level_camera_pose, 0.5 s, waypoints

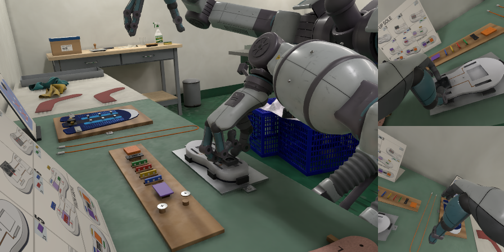R -96 12 953, 0 100 0, -97 0 -25, 119, tips 21 -14 152, 30 130 154, 6 130 155. L 70 309 661, 0 100 4, 85 -2 53, 12, tips 24 -35 134, 27 -79 135, 9 -56 78. Camera 351, -2 32 95, 100 7 0
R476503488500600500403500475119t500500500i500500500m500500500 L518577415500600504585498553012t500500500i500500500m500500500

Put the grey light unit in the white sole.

L518578415500600504585498553000t501484493i502514493
